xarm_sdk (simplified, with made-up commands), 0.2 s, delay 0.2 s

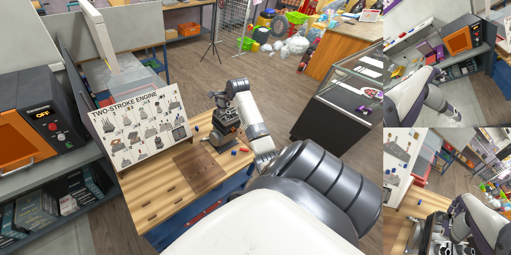R 486 -617 242, -1 -1 -100, 87 -49 -1, 9, tips 18 30 106, 18 65 107, 6 43 74, -10 40 66, -22 40 58. L 395 466 515, 0 -17 -98, -100 -1 0, 96, tips 15 12 123, 21 -106 124, 4 -106 125, -13 -107 122, -28 -104 102. Base. Head -44 47. Camera 107 -55 816, 49 -48 -73, -70 -72 0
right.set_servo_cartesian([486.2, -616.7, 241.6, -179.4, 0.7, 60.7])
right.set_gripper_position(84)
right.move_thumb(17.7, 29.6, 106.2)
right.move_index(17.5, 64.7, 107.5)
right.move_middle(6.4, 43.3, 73.7)
right.move_ring(-9.6, 40.0, 65.7)
right.move_little(-21.8, 39.8, 58.0)
left.set_servo_cartesian([394.8, 466.5, 514.6, -179.9, -10.0, -89.7])
left.set_gripper_position(850)
left.move_thumb(15.0, 12.0, 123.1)
left.move_index(21.1, -105.6, 124.2)
left.move_middle(4.0, -106.2, 125.3)
left.move_ring(-12.6, -106.9, 121.5)
left.move_little(-28.2, -104.4, 102.2)
base.move(0.0, 0.0, 0.0)
head.move(-44.1, 46.9)

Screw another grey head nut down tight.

right.set_servo_cartesian([489.5, -617.2, 241.5, -179.6, -0.2, 113.3])
right.move_thumb(17.1, 28.7, 105.9)
right.move_index(17.5, 64.2, 107.4)
right.move_middle(6.4, 43.5, 73.8)
right.move_ring(-9.6, 39.8, 65.3)
right.move_little(-20.9, 38.8, 59.3)
left.set_servo_cartesian([395.3, 466.1, 514.3, -180.0, -10.0, -89.7])
base.move(0.0, -0.1, 0.0)
